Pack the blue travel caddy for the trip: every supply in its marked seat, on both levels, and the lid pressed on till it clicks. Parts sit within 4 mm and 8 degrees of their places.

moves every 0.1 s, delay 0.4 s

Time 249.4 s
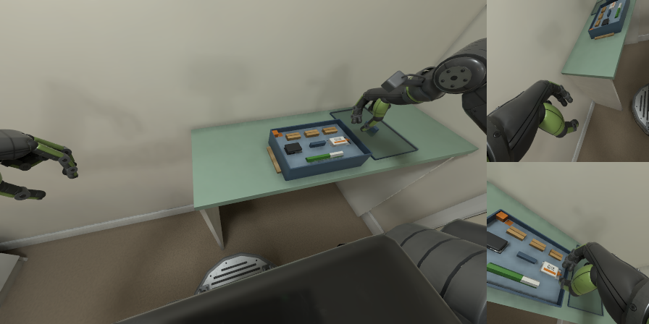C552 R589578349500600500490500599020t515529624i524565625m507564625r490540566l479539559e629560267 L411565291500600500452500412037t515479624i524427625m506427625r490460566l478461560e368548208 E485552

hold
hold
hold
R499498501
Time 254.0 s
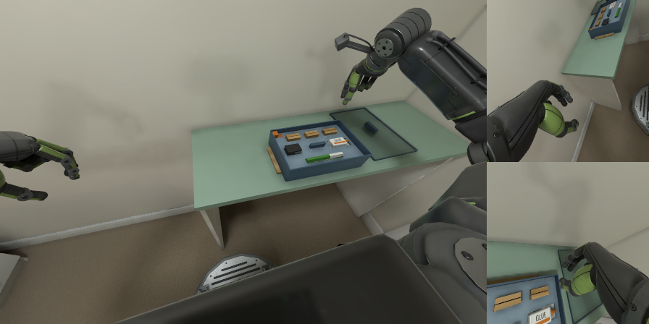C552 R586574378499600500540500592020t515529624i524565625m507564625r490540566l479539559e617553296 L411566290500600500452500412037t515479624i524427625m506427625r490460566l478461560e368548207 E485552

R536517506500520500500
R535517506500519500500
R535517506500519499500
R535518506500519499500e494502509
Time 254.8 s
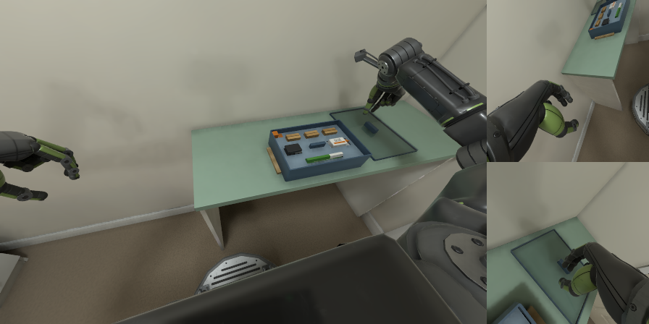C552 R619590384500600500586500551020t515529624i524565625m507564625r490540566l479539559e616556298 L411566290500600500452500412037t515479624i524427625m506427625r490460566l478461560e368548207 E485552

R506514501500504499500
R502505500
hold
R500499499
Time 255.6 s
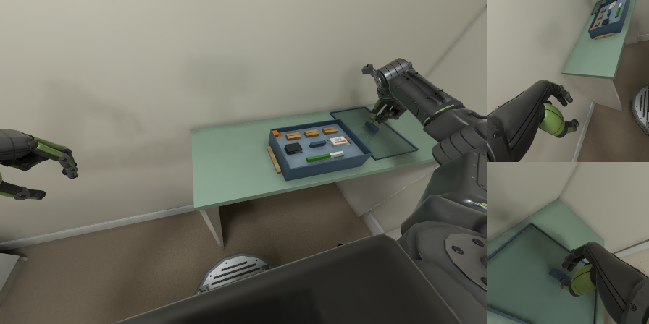C552 R634603386500600500597500525020t515529624i524565625m507564625r490540566l479539559e611558303 L411565290500600500452500412037t515479624i524427625m506427625r490460566l478461560e368548208 E485552

hold
R499498499
hold
hold
R499499500
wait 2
R500504498
R500509497
R500511497
R500510498t500505500i500496500m500496500
R500507498500501500500
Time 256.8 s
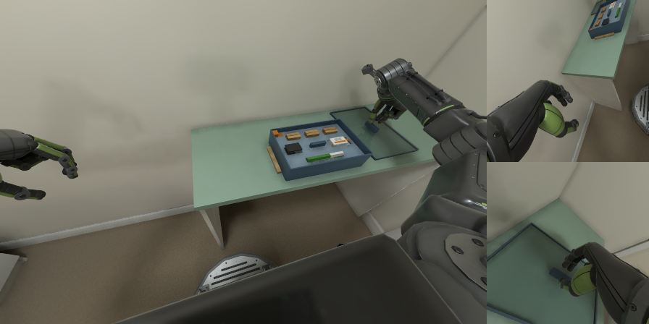C552 R634603387500600500597500525020t515529624i524565625m507564625r490540566l479539559e611558303 L411565290500600500452500412037t515479624i524427625m506427625r490460566l478461560e368548208 E485552

R500503499
Rt500499500i500496500m500501500
Rt500504499i500499500m500499500
Rt501511497i499496499m499495499r500501498l500500498
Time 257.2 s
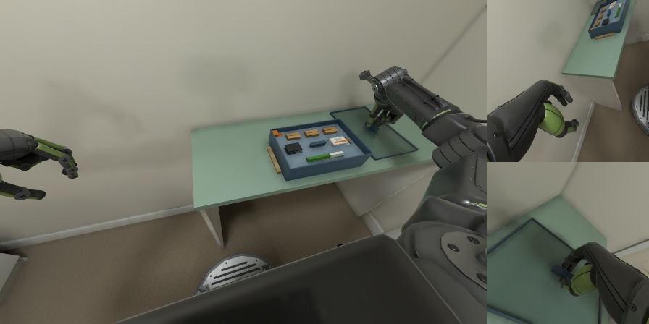C552 R634608386500600500597500525017t515531624i524563625m507563625r490540566l479539559e612560303 L411565290500600500452500412037t515479624i524427625m506427625r490460566l478461560e368548208 E485552

Rt502518494i498493497m499492497r500500497l501500497
R499498500t502518494
R500489499t502518494i499492497m500492496r500500497l501501497
R500476499t502517494r500500497
R499459499501500500500i499491497l500500498
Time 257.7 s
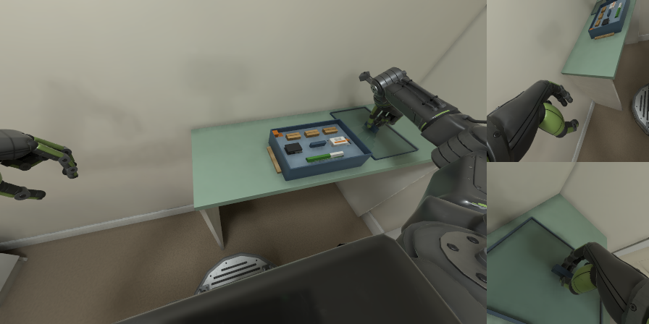C552 R634609386500600500597500524012t515534624i524561625m506561625r490540565l478539558e612560303 L411565290500600500452500412037t515479624i524427625m506427625r490460566l478461560e368548208 E485552

R497449497501498500500m499492497r499500497l500500498
R490450487500492500500
R481460477500486500500r500501497l500501498
R475474470500483500500
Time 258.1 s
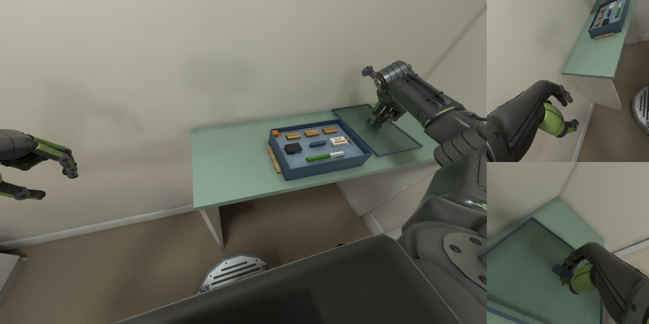C552 R634603385500600500597500524011t515535624i524561625m507561625r491540561l479540555e612559302 L411565290500600500452500412037t515479624i524427625m506427625r490460566l478461560e368548207 E485552

R473484467500481500500
R472493467499480500500r499501499l500501499
R472497468499480501500
R471499471499480501500
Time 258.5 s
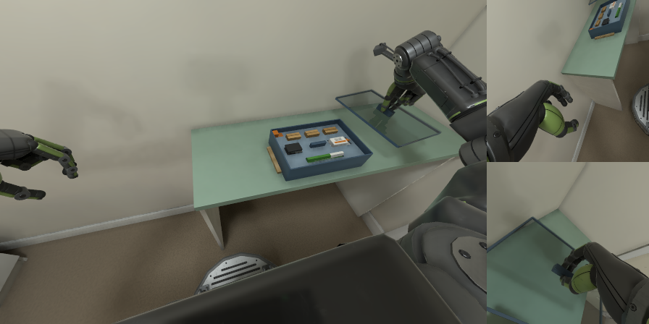C552 R629584379500600501593500538011t515535624i523561625m506561625r490541558l479541552e616554297 L411565290500600500452500412037t515479624i524427625m506427625r490460566l478461560e368548208 E485552

R470500474499480501500t501517494r500502499
R468500477500479501500
R468499480500480501500
R468499483499480501500
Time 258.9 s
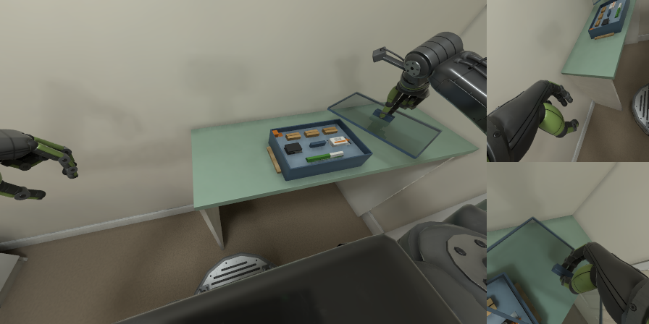C552 R619582367501600500580499560011t515535624i523561625m506561625r490541557l478541551e625551283 L411565291500600500452500412037t515479624i524427625m506427625r490460566l478461560e368548208 E485552

R467499487499480500500
R466499490500480500500
R466499491500480501500
R466499493499480501500
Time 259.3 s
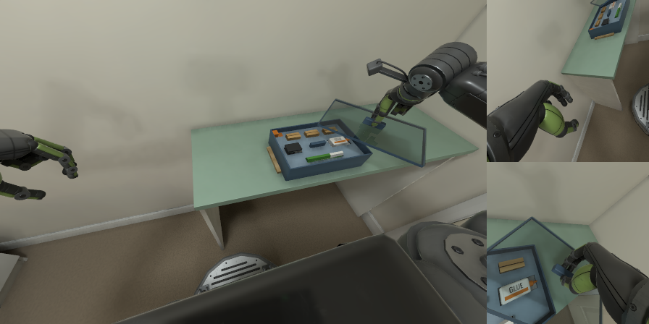C552 R604582357500600500556499583011t515535624i523561625m506561625r490543556l478542551e628549272 L411565291500600500452500412037t515479624i524427625m506427625r490460566l478461560e368548208 E485552

R465499494500480500500
R464499496500480500500
R464499498500480501500
R464499499500480501500
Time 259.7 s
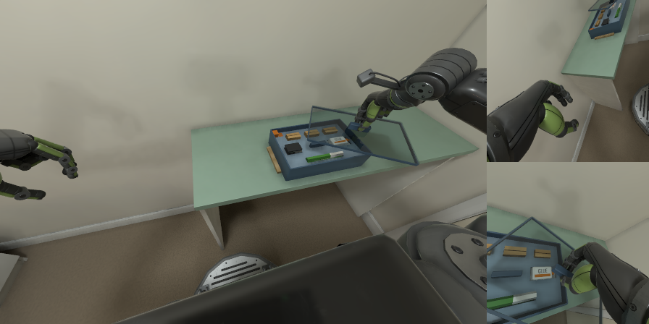C552 R590582352500600500529500596011t515535624i523561625m506561625r490543556l478542551e629548269 L411565291500600500452500412037t515479624i524427625m506427625r490460566l478461560e368548208 E485552

R465499500500481500500
R470498500500484500500
R478499500500489500500
R489504500500494500500
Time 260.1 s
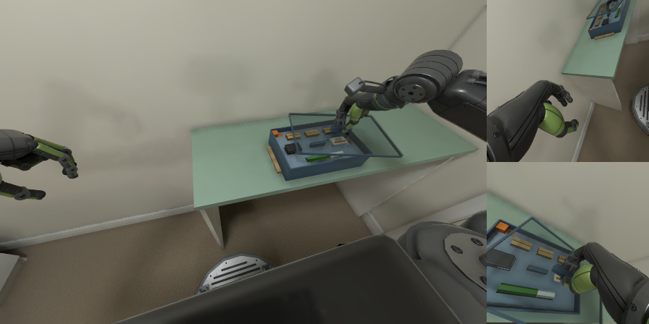C552 R577582351500600500503500600011t515535624i523561625m506561625r490543556l478542551e628548272 L411565291500600500452500412037t515479624i524427625m506427625r490460566l478461560e368548208 E485552

R497509500
R500510500
R500508500
R500505500500500501500
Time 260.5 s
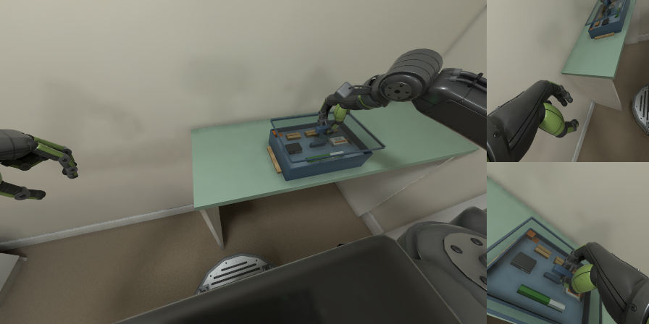C552 R564582350500600500479500598011t515535624i523561625m506561625r490543556l478542551e626550279 L411565291500600500452500412037t515479624i524427625m506427625r490460566l478461560e368548208 E485552

R500503500t501516495m500491496
hold
R500500500
hold
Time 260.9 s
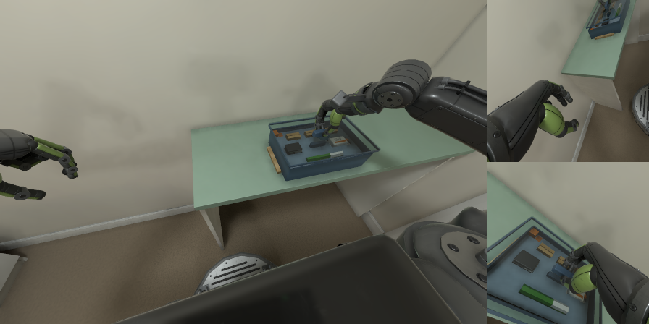C552 R563586351500600500478500598011t515535624i523561625m506561625r490543556l478542551e626550278 L411565291500600500452500412037t515479624i524427625m506427625r490460566l478461560e368548208 E485552

hold
hold
hold
hold
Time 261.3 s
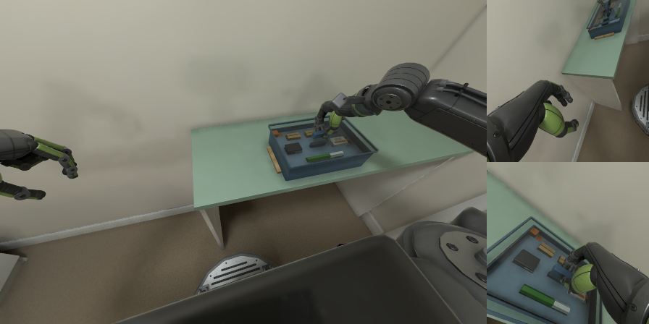C552 R563587351500600500478500598011t515534624i523560625m507561625r490543556l478542551e627550278 L411565291500600500452500412037t515479624i524427625m506427625r490460566l478461560e368548208 E485552

hold
hold
R500500500
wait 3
R500500499502501498500
R500503499504501497500
R499505499504501497500
R499506499503500498500
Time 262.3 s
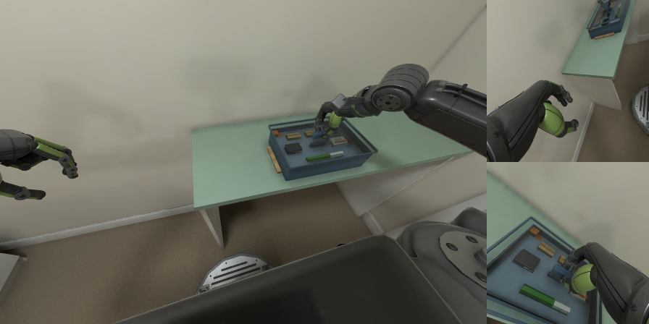C552 R564588351500600500478500598011t515534624i523560625m507561625r490543556l478542551e627550278 L411565291500600500452500412037t515479624i524427625m506427625r490460566l478461560e368548208 E485552

R501505501
R502503503
R503501504
R503500504
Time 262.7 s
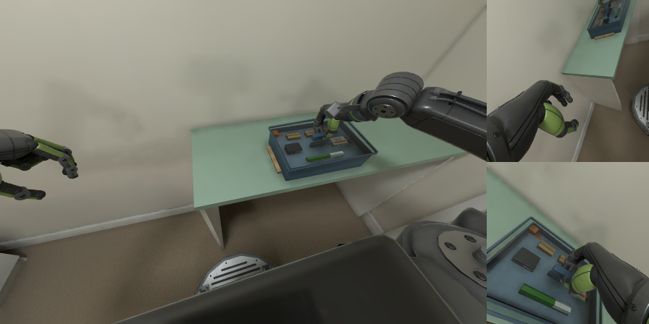C552 R564589350503600504479496598011t515534624i523560625m507561625r490543556l478542551e627550277 L411565291500600500452500412037t515479624i524427625m506427625r490460566l478461560e368548208 E485552

R502500504
R501500504499501500500
R501501503498501501500
R501503502497500501500
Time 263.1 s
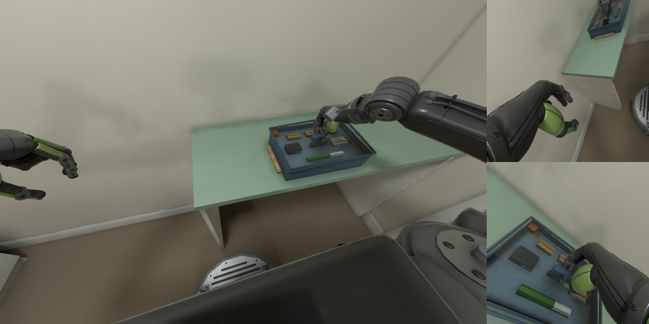C552 R565591352504600506479495598011t515534624i523560625m507561625r490543556l478542551e627550277 L411565291500600500452500412037t515479624i524427625m506427625r490460566l478461560e368548208 E485552

R501504501497500501500
R500504500498500501500
hold
hold
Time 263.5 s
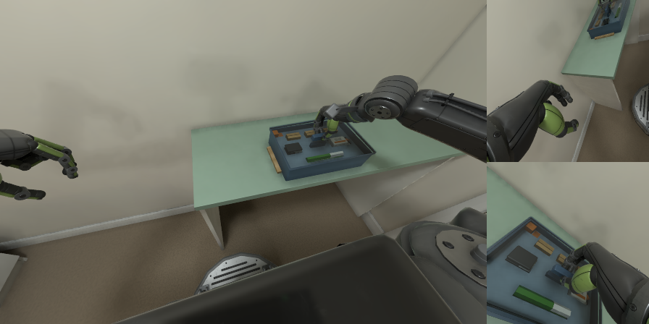C552 R565592353503600503480497598011t515534624i523560625m507560625r490543556l478542551e627551278 L411565291500600500452500412037t515479624i524427625m506427625r490460566l478461560e368548208 E485552

hold
hold
Rt502517494i499493498m499491496
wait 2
R500504500t503526489i498488496m499487493
R500506500t504533484i497484494m499483491
R500508500499500500500
R500510500t505534483i498484493m500483491
